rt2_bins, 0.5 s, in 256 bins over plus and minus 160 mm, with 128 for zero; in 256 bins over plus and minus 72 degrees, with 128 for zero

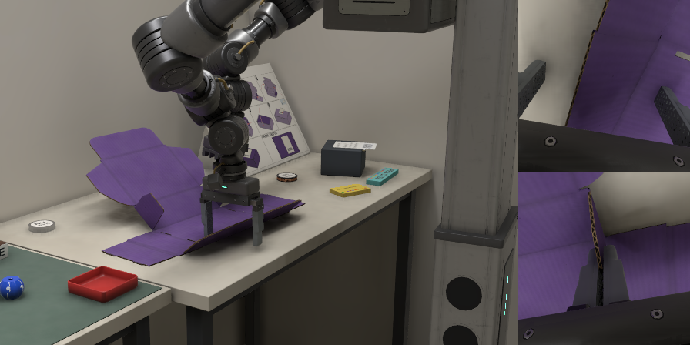R 488 -148 61, 12 -3 -99, -21 -98 0, 3. L 360 52 17, -4 0 -100, 99 -12 -4, 109. Base. Camera -333 1409 540, 41 -88 -25, -91 -42 0

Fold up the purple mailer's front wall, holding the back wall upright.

0 118 132 125 127 121 128 248 128 128 128 128 128 128 0 128 128 128
